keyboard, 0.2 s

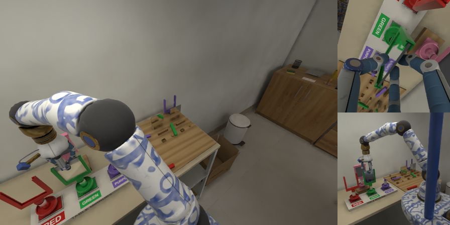R -400 521 305, 1 100 -4, -60 3 80, 15, tips 0 -17 146, 12 9 146, -12 9 146. Base. Camera 1618, 0 65 76, 100 0 0

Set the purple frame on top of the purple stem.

> z4 thumb 0 2 1
